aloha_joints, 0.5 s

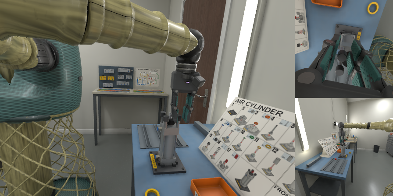R joints 104 73 79 111 95 91 136, 659 -445 220, 0 0 -100, -99 15 0, 26. Torso joints 705. Base. Camera 471 -862 376, 16 96 -22, 99 -15 6
[1.823, 1.268, 1.373, 1.929, 1.654, 1.583, 2.377, 0.23, 0.705, 0.000, 0.000, 0.000]

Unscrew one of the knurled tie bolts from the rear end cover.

[1.836, 1.277, 1.362, 1.949, 1.656, 1.583, 2.850, 0.11, 0.703, 0.000, 0.000, 0.000]
